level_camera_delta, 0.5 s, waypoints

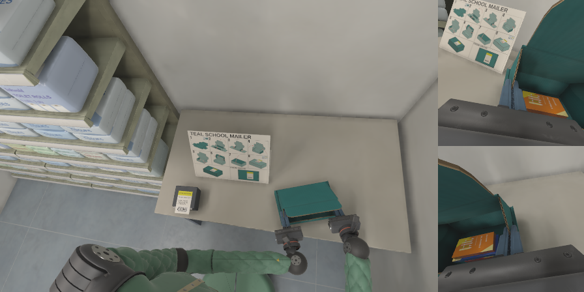R 285 1214 237, -11 45 88, 99 2 12, 2. L 59 1215 207, -13 23 96, 99 -1 14, 2. Base. Camera 1325, -17 89 42, 98 19 0

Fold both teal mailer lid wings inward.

R498499499500500500498 L500501500500500500498 B500500500
